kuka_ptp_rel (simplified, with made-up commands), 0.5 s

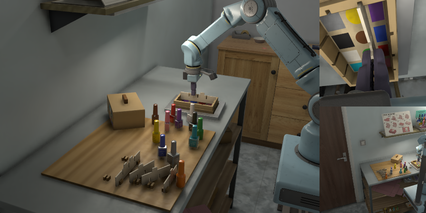R joints 31 47 9 86 -26 60 -36, 577 -253 66, -6 0 -100, 3 -100 0, 2. Torso joints 536. Base. Camera 186 1133 634, 34 -85 -41, -93 -37 2

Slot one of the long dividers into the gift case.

PTP_REL {A1 -0.07, A2 1.06, A3 -0.14, A4 0.13, A5 0.23, A6 -1.41, A7 0.59}
GRIP(0.0)
